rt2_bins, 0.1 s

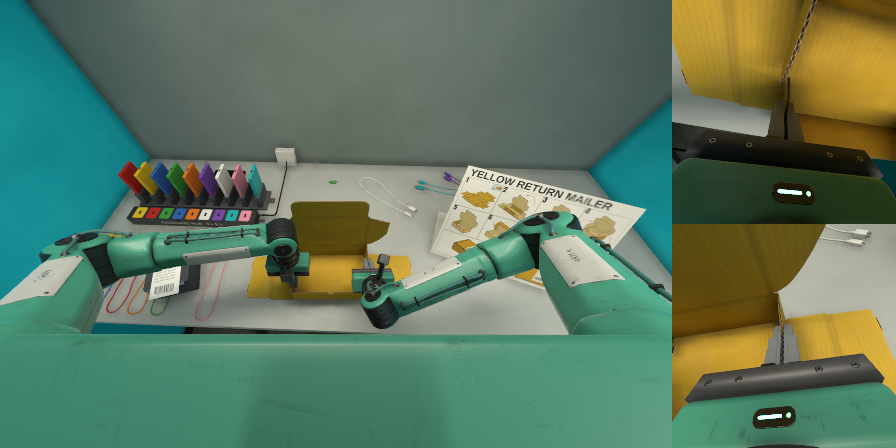R 455 -98 48, 82 2 -57, 2 -100 0, 2. L 391 127 45, -15 -1 -99, 1 -100 0, 2. Base. Head 0 55. Camera 126 0 733, 57 0 -82, 0 -100 0

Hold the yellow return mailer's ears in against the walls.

0 128 128 128 127 127 128 255 128 128 128 128 128 128 255 128 128 128 128 128
